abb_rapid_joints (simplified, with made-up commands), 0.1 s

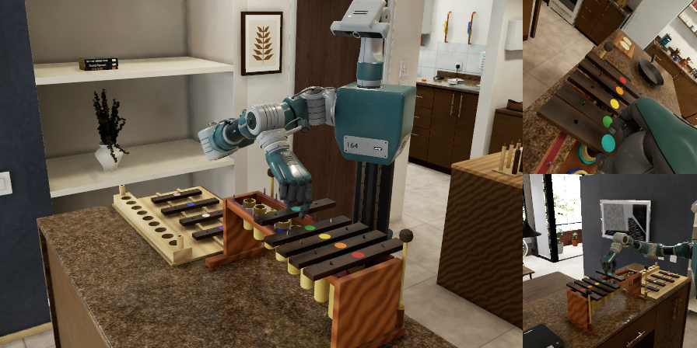R joints 73 35 -58 100 81 -76 -3, 551 -2 224, 1 2 -100, 47 88 2, 15, tips 15 26 124, 15 68 125, 6 45 63, -10 42 56, -22 42 51. Torso joints 876. Base. Camera 1519 431 663, -83 -45 -32, -48 88 1
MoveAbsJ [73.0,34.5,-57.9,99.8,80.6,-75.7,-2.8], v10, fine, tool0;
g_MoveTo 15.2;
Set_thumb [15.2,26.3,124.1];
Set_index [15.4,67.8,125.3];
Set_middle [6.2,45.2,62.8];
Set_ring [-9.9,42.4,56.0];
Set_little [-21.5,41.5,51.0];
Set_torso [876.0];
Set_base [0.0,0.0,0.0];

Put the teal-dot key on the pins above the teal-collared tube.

MoveAbsJ [73.0,34.6,-57.9,99.9,80.6,-75.7,-2.7], v10, fine, tool0;
g_MoveTo 0.5;
Set_thumb [16.3,41.7,119.7];
Set_index [17.6,51.6,121.1];
Set_middle [6.2,44.4,62.4];
Set_ring [-10.4,42.0,56.5];
Set_little [-20.7,40.7,51.7];
